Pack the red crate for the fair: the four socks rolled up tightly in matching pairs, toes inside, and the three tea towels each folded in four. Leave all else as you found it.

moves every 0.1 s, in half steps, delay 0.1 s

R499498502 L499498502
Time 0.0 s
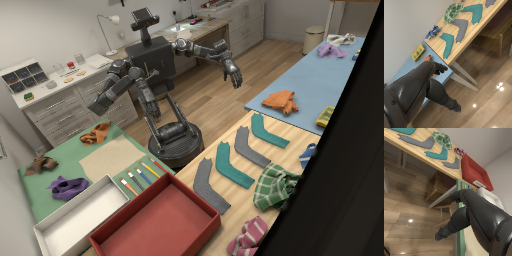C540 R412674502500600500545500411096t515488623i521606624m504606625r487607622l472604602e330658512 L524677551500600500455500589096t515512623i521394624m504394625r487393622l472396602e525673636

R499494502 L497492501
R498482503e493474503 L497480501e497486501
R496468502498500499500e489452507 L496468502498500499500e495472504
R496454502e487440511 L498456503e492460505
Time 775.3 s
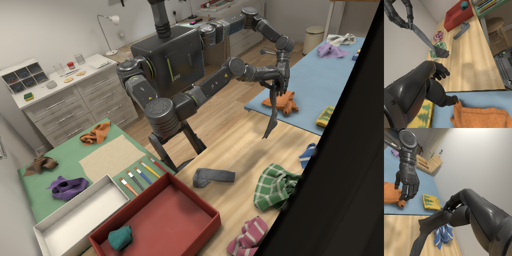C540 R558627444540591510588459522000t516544621i522559625m504558624r487555622l472557610e454603386 L575664493497600494539507592060t515491624i521416625m504416625r487415622l472413609e558598585

R509498508
hold
hold
hold
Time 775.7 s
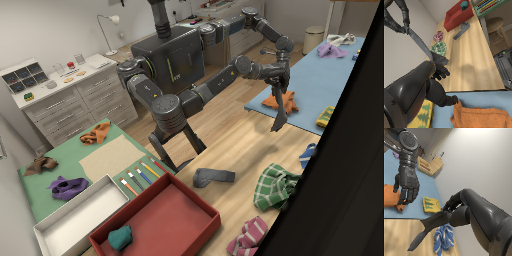C540 R562627447541591511588458524000t516544621i522559625m504558624r487555622l472557610e458602388 L575664493497600494539507592060t515491624i521416625m504416625r487415622l472413609e558598585

hold
hold
hold
hold
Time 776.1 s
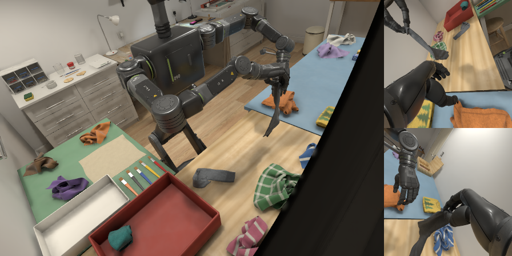C540 R562627447541591511587458524000t516544621i522559625m504558624r487555622l472557610e458602388 L575664493497600493539507592060t515491624i521416625m504416625r487415622l472413609e558598585

hold
hold
hold
hold
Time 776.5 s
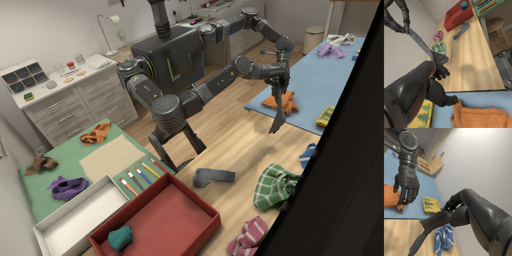C540 R562627447541591511587458524000t516544621i522559625m504558624r487555622l472557610e458602388 L575664493497600494539507592060t515491624i521416625m504416625r487415622l472413609e558598585

hold
hold
hold
hold
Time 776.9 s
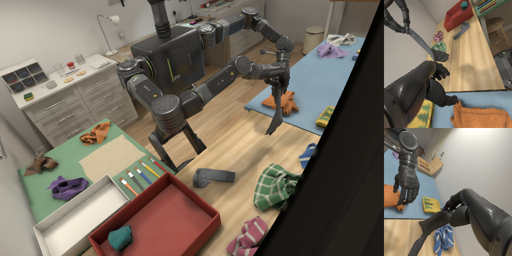C540 R562627447541591511587458524000t516544621i522559625m504558624r487555622l472557610e458602388 L575664493497600494539507592060t515491624i521416625m504416625r487415622l472413609e558598585

hold
hold
hold
hold
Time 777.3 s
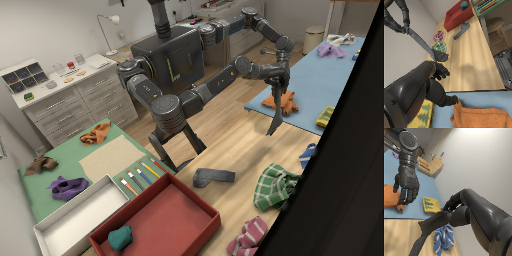C540 R562627447541591511587458524000t516544621i522559625m504558624r487555622l472557610e458602388 L575664493497600494539507592060t515491624i521416625m504416625r487415622l472413609e558598585

hold
hold
hold
hold
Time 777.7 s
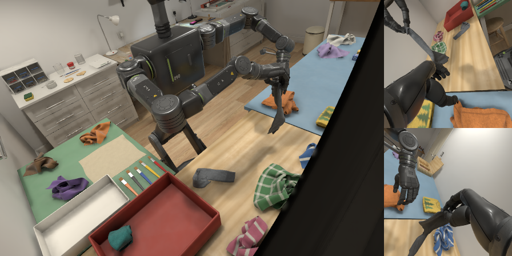C540 R562627447541591511587458524000t516544621i522559625m504558624r487555622l472557610e458602388 L575664493497600494539507592060t515491624i521416625m504416625r487415622l472413609e558598585

hold
hold
hold
hold
